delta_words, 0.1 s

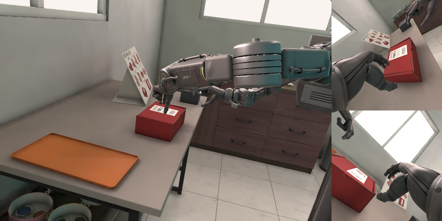R 191 322 1095, -72 67 20, -65 -74 17, 50, tips 12 8 104, 20 71 105, 5 71 105, -9 34 55, -18 33 50. L 29 305 893, -5 97 23, 21 23 -95, 50, tips 13 -8 105, 20 -70 106, 5 -71 105, -8 -34 56, -18 -33 50. Base. Camera 1261, 4 34 94, 99 -12 0

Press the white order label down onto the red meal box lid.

R right 0t500500500i500500500m500500500r500500500l500500499 L left 1 up 1 near 4 tipaway 0 open 1t500500500i500500500m500500500r500501500l500500500 B500500500
